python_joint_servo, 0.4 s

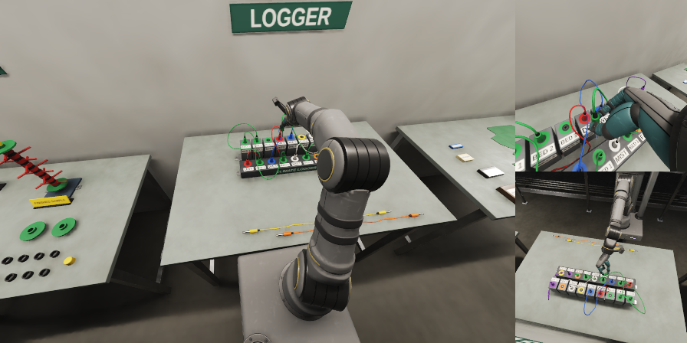R joints 20 22 15 90 -23 29 77, 626 -63 1086, 38 39 -84, 57 -81 -12, 2, tips 13 29 104, 13 50 106, 6 37 53. Torso joints 577. Base. Camera 15 146 1544, 63 -10 -77, -16 -99 0
arm.servo_j([0.346, 0.383, 0.269, 1.566, -0.403, 0.501, 1.337])
arm.gripper.move(0.002)
arm.move_thumb(0.013, 0.029, 0.104)
arm.move_index(0.013, 0.050, 0.106)
arm.move_middle(0.006, 0.037, 0.053)
torso.move(0.577)
base.move(0.000, 0.000, 0.000)

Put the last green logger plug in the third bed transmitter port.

arm.servo_j([-0.093, 0.594, -0.168, 1.495, -0.686, 0.139, 1.885])
arm.gripper.move(0.000)
arm.move_thumb(0.014, 0.043, 0.099)
arm.move_index(0.015, 0.037, 0.101)
